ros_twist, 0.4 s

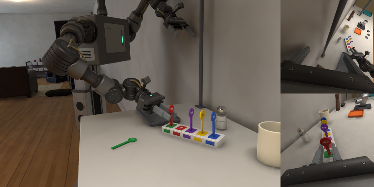R 613 -421 63, 89 -25 -38, -27 -96 0, 26. L 566 -26 359, 66 -38 -65, -48 -87 2, 110. Camera 849 -1117 315, -44 87 -22, 90 44 -5

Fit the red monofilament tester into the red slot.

right_twist: {linear: {x: 0.004, y: -0.001, z: -0.003}, angular: {x: 0.00, y: 0.00, z: 0.00}}
right_gripper: {position: 0.021}
left_twist: {linear: {x: 0.000, y: 0.000, z: 0.000}, angular: {x: 0.00, y: 0.00, z: 0.00}}
left_gripper: {position: 0.110}
